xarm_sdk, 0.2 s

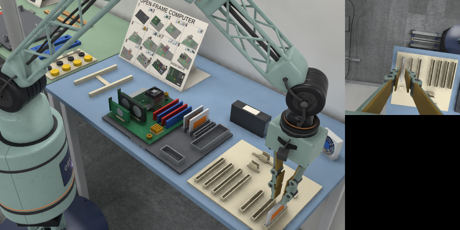R 824 -310 899, 0 0 -100, -71 71 0, 19. Base. Camera 521 -1058 1744, 0 79 -61, 100 0 1
arm.set_servo_cartesian([823.9, -310.3, 898.6, -180.0, 0.1, -134.8])
arm.set_gripper_position(92)
base.move(0.0, 0.0, 0.0)

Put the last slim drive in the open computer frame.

arm.set_servo_cartesian([824.8, -310.3, 881.7, -179.9, 0.2, -134.8])
base.move(-0.1, 0.1, 0.0)
